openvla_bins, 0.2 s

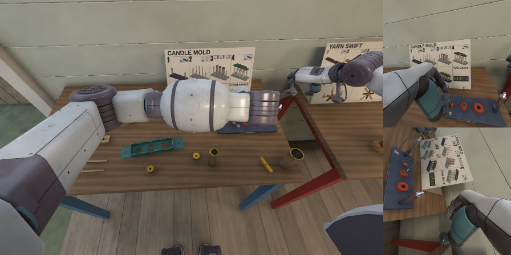R 483 -171 751, 31 22 92, -75 -54 38, 45, tips 21 25 153, 30 90 155, 6 91 154. L 212 -73 679, 33 35 88, 47 75 -47, 0, tips 24 -47 132, 28 -67 135, 9 -56 78. Base. Head -3 55. Camera 694, 0 -57 -82

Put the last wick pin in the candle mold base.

128 128 128 128 128 128 96 128 128 128 128 128 128 128 128 128 162 115 137 127 135 139 1 128 128 128 128 128 128 128 128 128 128 128 128 128 128
